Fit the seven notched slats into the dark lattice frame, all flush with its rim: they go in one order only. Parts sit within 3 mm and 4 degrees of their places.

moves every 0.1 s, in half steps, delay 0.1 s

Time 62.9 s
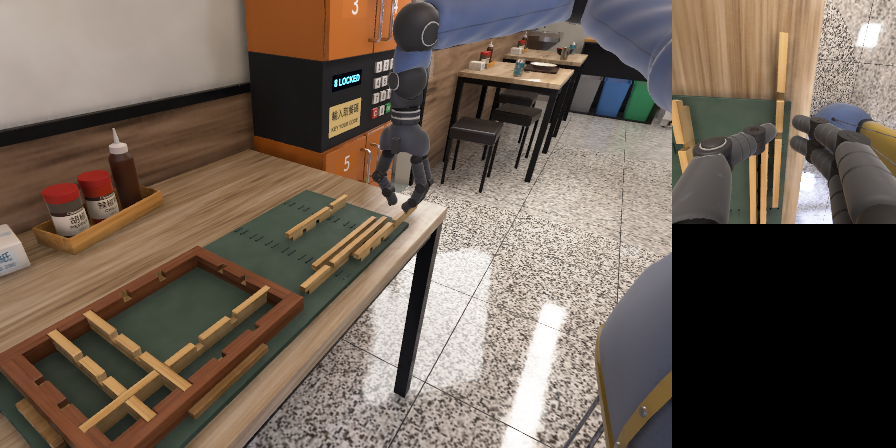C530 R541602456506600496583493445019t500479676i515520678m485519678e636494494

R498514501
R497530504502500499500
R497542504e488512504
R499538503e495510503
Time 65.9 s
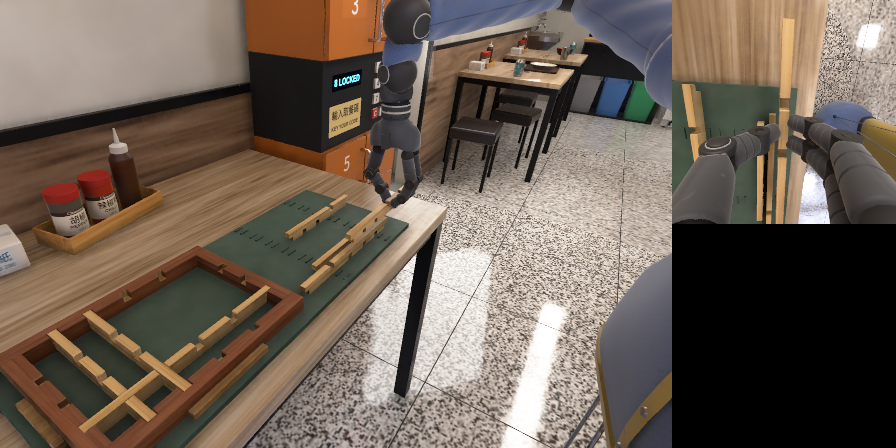C530 R533599451507600497583493445006t500485676i515512678m485513678e624487493

R404496408e370464474
R404496408e372472469
R405496409e376480464
R402496409e375486458
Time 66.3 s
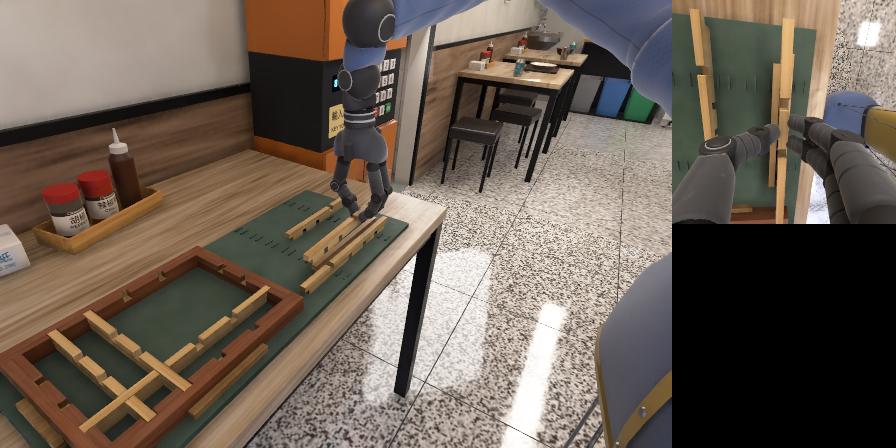C530 R514599432507600497583492445006t500485676i515512678m485513678e596478487

R402496409e380488453
R402496409e381492446
R403496410e386498444
R402498409e388502438
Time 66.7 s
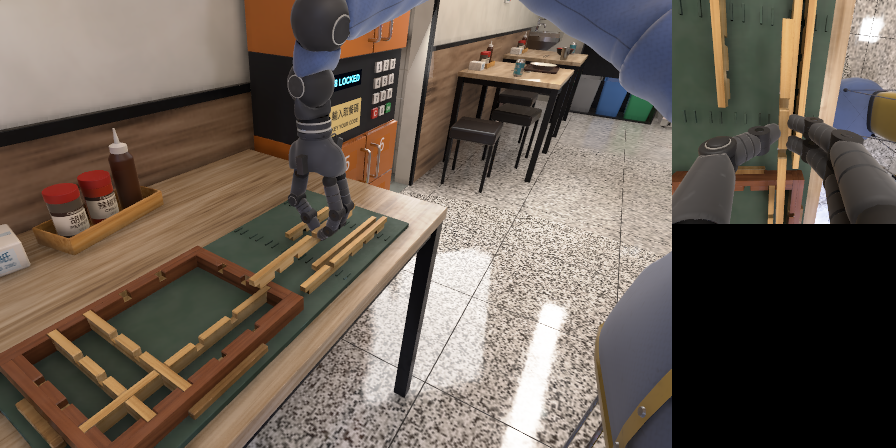C530 R493599413508600497583492445006t500485676i515512678m485513678e569473476

R402498409e393502435
R403496410501500502500e398502431
R403496410e399506426
R405498411e410508429
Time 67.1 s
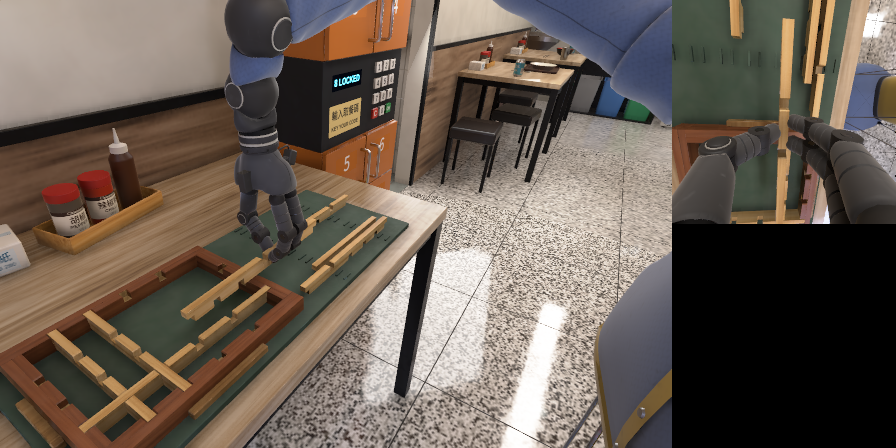C530 R473599394508600497583492445006t500485675i515512678m485513678e546472461

R410496416499502503500e419510429
R423496427e432510436
R435498439
R449500452
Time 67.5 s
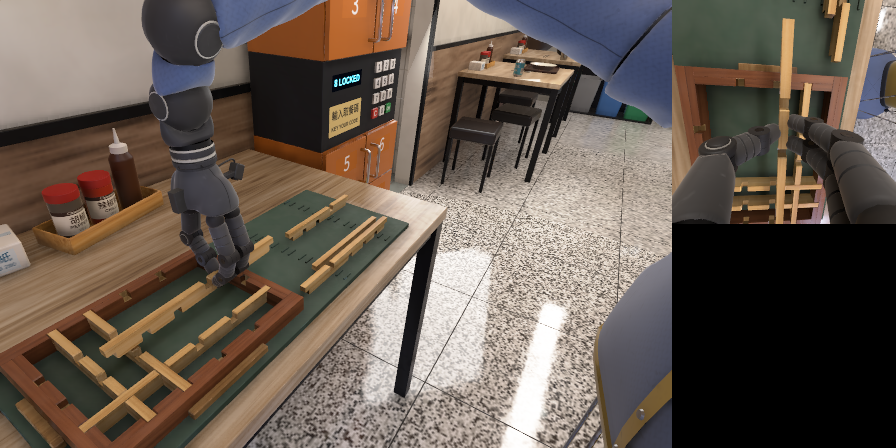C530 R454599377508600497583492445006t500485675i515512678m485513678e527473445

R465504466
R480508479
R492512488
R495514496
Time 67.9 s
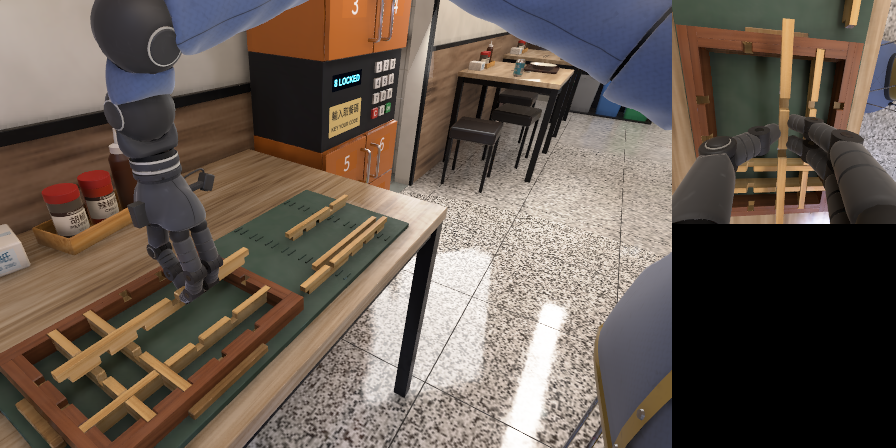C530 R446600369507600497583492445006t500485675i515512678m485513678e520475437

R499512498
R501510497
R501508497
R501504497
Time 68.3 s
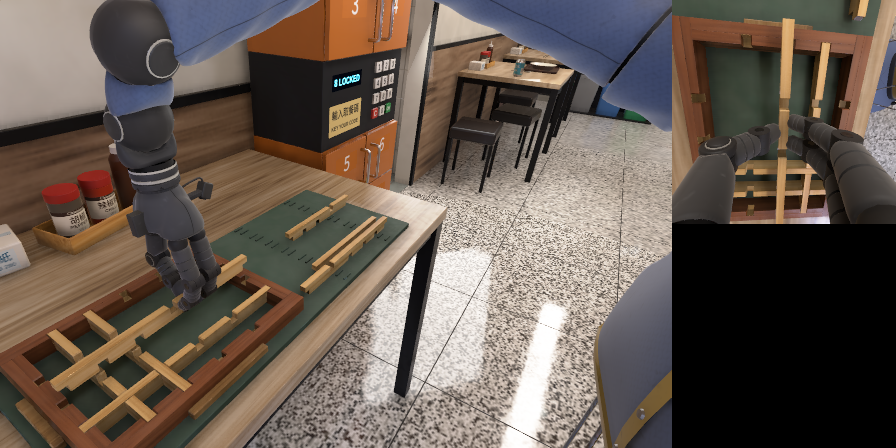C530 R445603369507600496583492445006t500485675i515512678m485513678e519478437

hold
hold
R502498499
hold
hold
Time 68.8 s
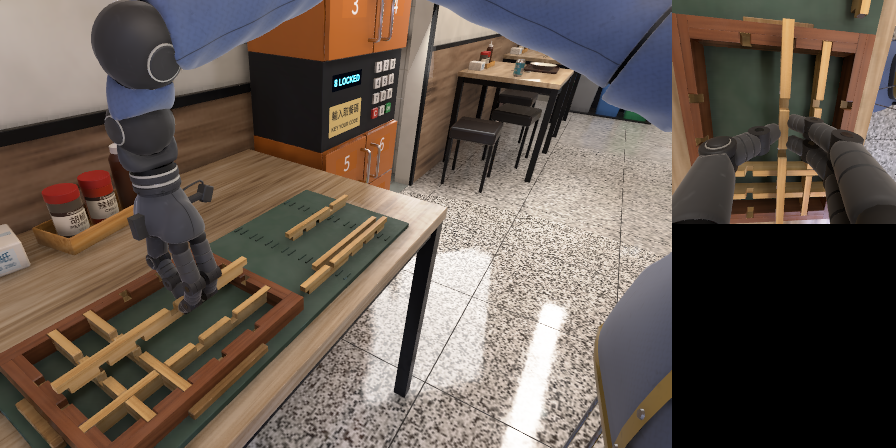C530 R445604369507600496583492445006t500485675i515512678m485513678e519478437

R501498497
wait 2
R502498495
R504500494
R504502494500502500500
R504504494
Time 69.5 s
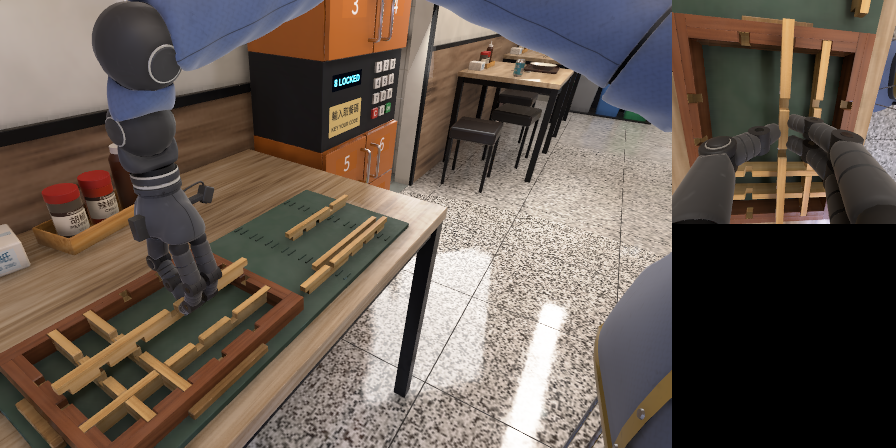C530 R445604368507600496583492445006t500485675i515512678m485513678e519478437

R504504495498502501500
R503506496
R503508496502500499500
R500510496505500497500
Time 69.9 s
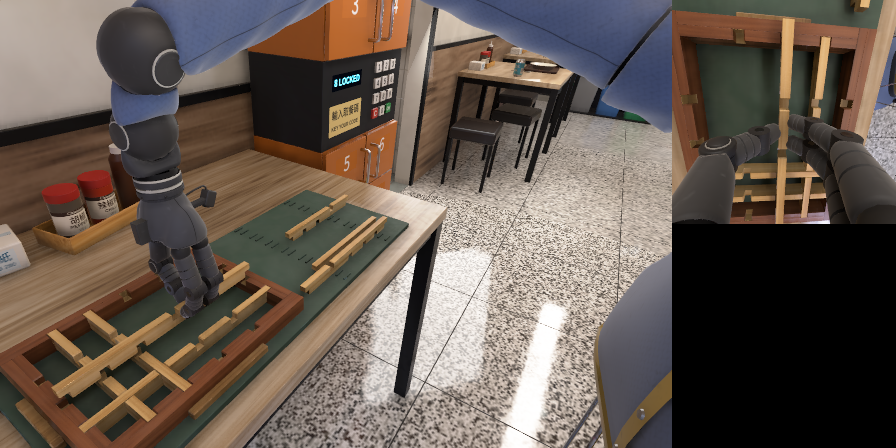C530 R446606368506600495582492443006t500485675i515512678m485513678e519480438

R500508496507500496500
R501506497507500496500
R500502496
R497500495502500499500
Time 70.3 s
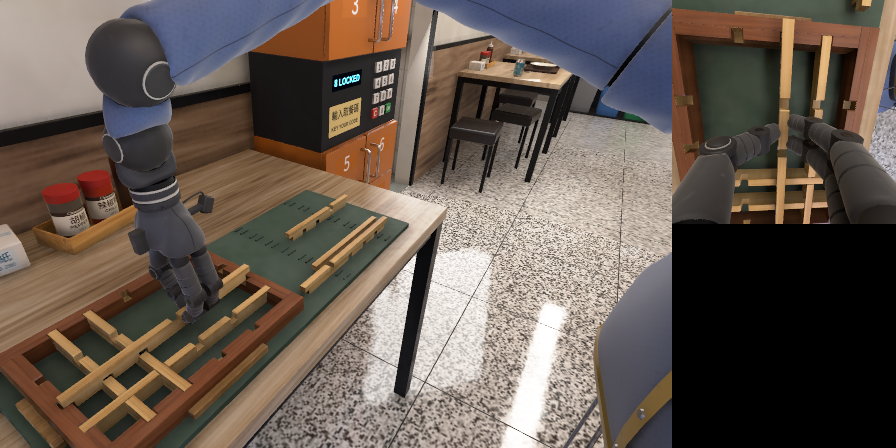C530 R446608368509600500582492443006t500485675i515512678m485513678e516480434

R496498493
R498500492502500499500
R499504494500500500500e495502494
R500510496498500501500
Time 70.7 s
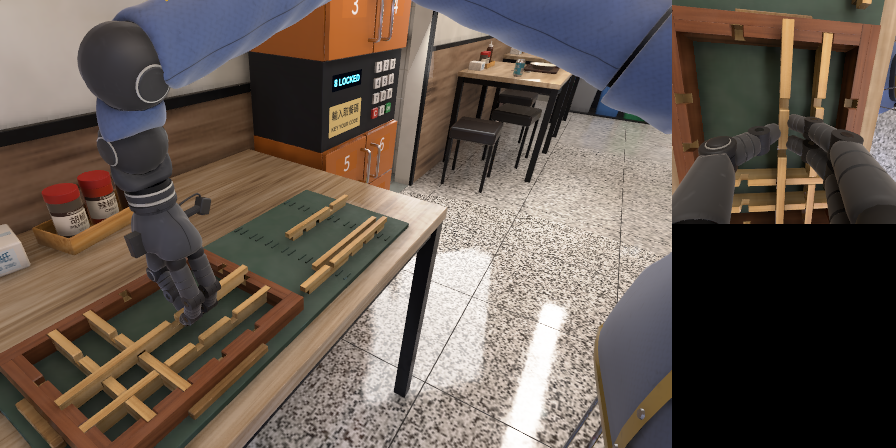C530 R445609367509600500582492443006t500485676i515512678m485513677e515480433

R502512499497500504500
R503512501496500505500
R505510502495500503500
R503508501496500502500
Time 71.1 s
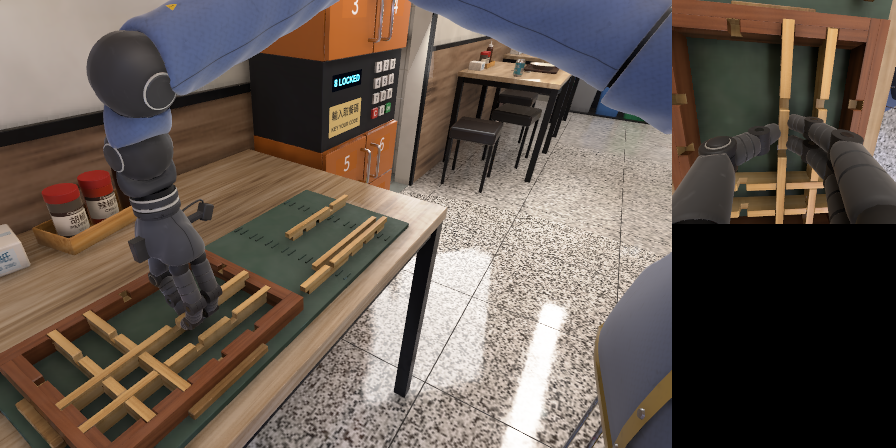C530 R445611367508600498582493443006t500485676i515512678m485513677e516482435

R502506499
R501502497498500501500
hold
hold
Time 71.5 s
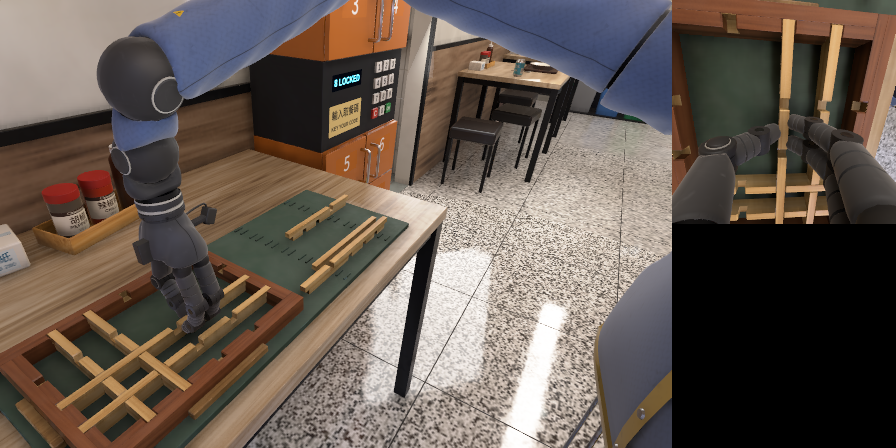C530 R446613367507600496582492444006t500485675i515512678m485513677e516483437

Rt500513494i500489495m500489495
R502500499t500499500i500499500m500499500
Rt500499500i500501500m500501500
Rt500498500i500503500m500503500
R501492497t500497500i500504500m500504500
R501482497t500494500i500508500m500507500
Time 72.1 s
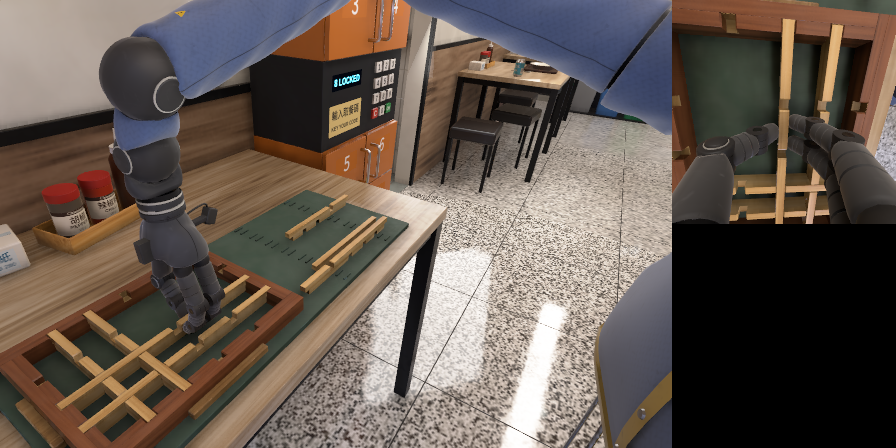C530 R446613367507600496582492444011t500482676i515515678m485515678e517484437

R501464497
R502452499t500497501i500504500
R508448512
R520454530
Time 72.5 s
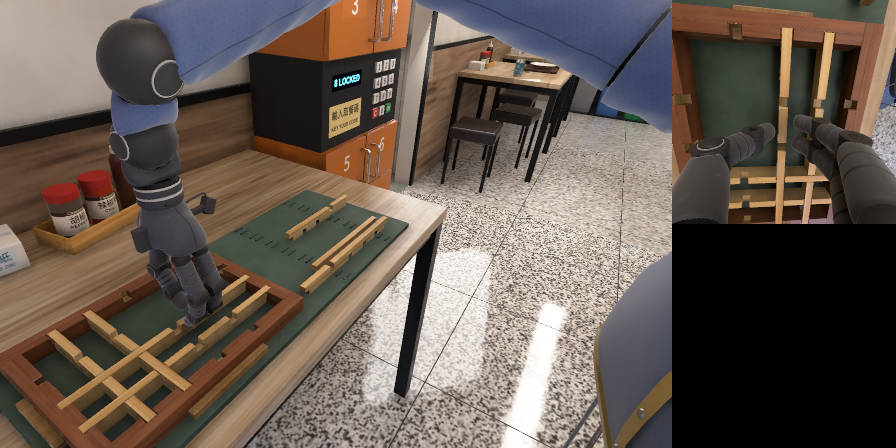C530 R446607367507600496582492444023t500477676i515522678m485522678e518480438

R536470562e549478547
R552484588500500500500e564486564
R560492604e577494576
R562496608e579500576
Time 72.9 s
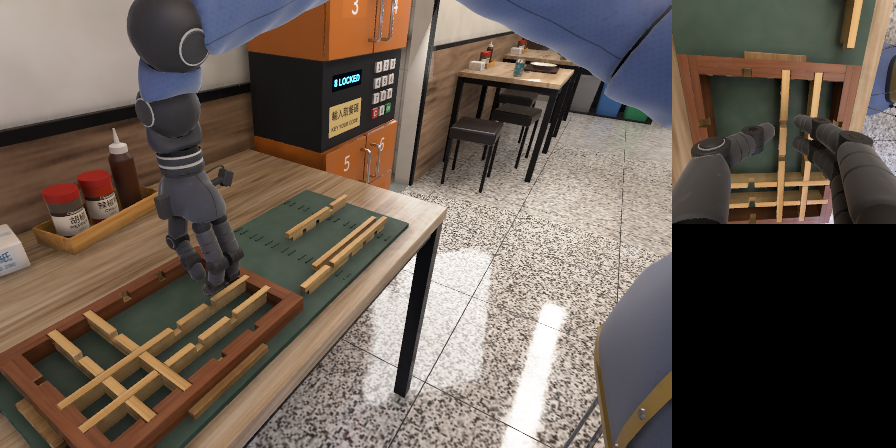C530 R452600380506600496582492444023t500476677i515522678m485522678e528475447

R562498608e582502573
R561496606500498500500e584502567
R562498610e586504564
R562496608e586504559
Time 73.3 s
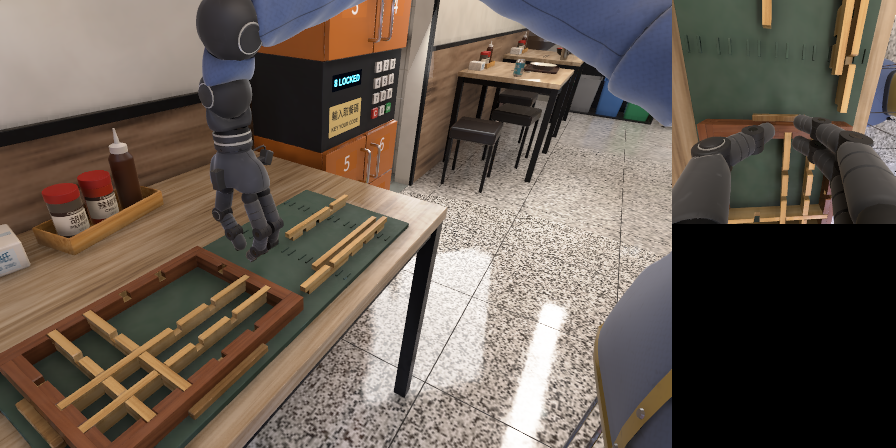C530 R465600403506600495582493444023t500476677i515522678m485522678e546475463

R562498608e584508556
R561498606e584510551
R562498608e586510546
R561496606e586510541
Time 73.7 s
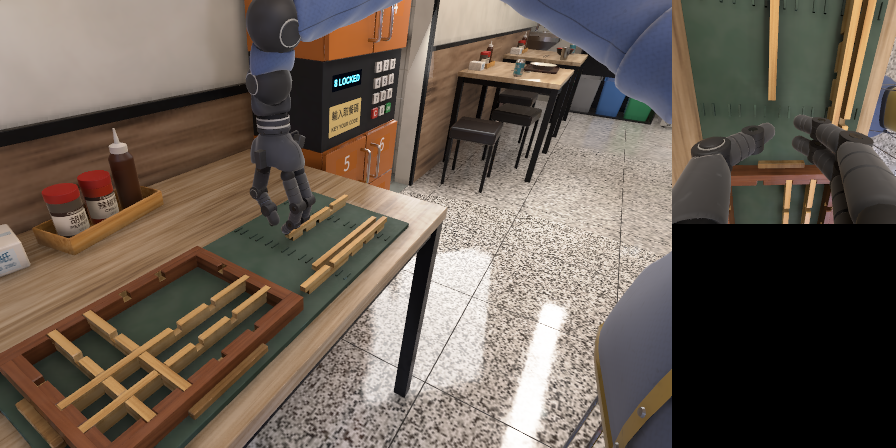C530 R478600427506600495583493444023t500476677i515522678m485522678e565475475

R560496604500500500500e584512538
R557496599e577512533
R551500586e565514526
R540504570502498499500
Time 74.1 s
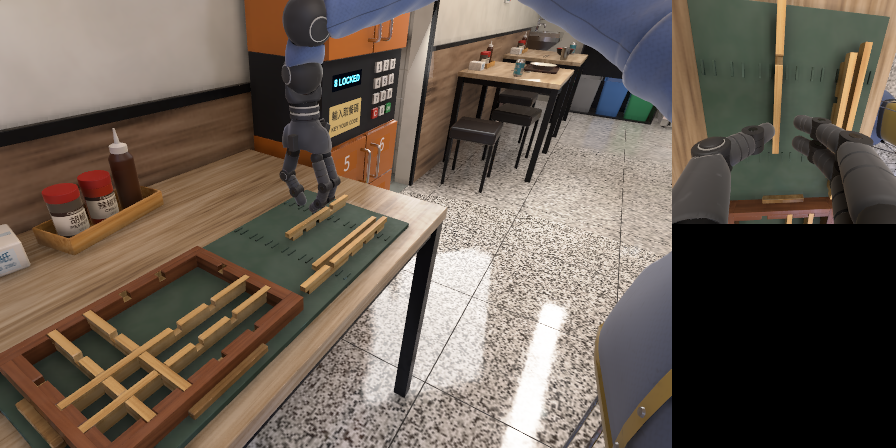C530 R490600449505600495583493444023t500476677i515522678m485522678e584477484

R527504549
R518506531
R509504513
R504504503
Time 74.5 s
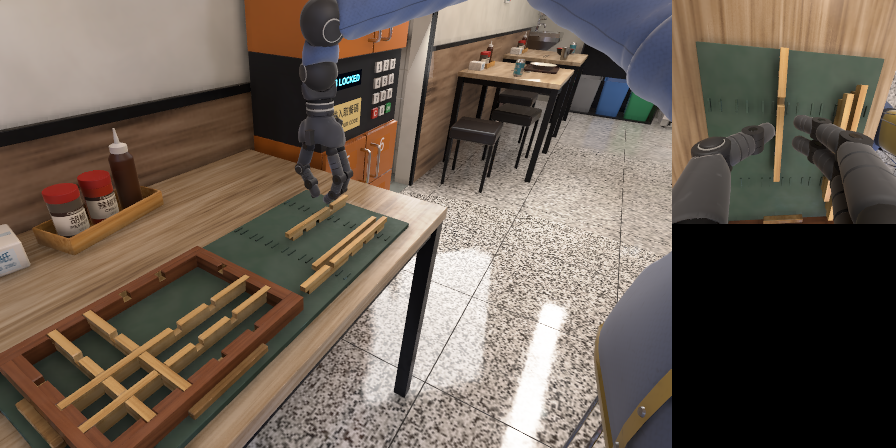C530 R496602461506600495583492445023t500476677i515522678m485522678e593480487

hold
hold
hold
hold
hold
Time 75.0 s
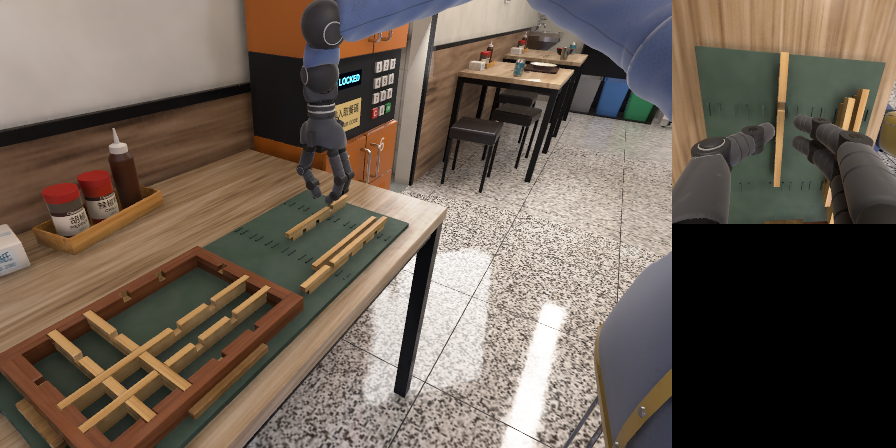C530 R497603462506600495583493445023t500476677i515522678m485522678e593480487

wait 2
R502510499
R501526502
R501542502499502498500
R498544501e484522504
R500532500500500500500e487516502
